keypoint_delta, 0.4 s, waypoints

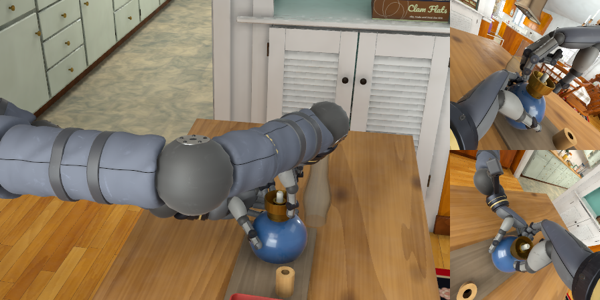R 98 600 943, 0 100 -1, -43 0 90, 64, tips 15 7 124, 24 85 126, 6 86 126, -10 41 61, -22 40 54. L 96 661 949, 76 34 -56, -63 13 -77, 96, tips 16 16 122, 22 -95 126, 5 -102 125, -12 -100 122, -26 -93 108. Base. Camera 719, 0 46 89, 100 0 0

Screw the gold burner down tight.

R500500500542501558460500445t500501500i500501500m500501500r500500502l500499504 L500502501508498509493500492t496463506i497525500m501515500r501506501l501501500 B500500500
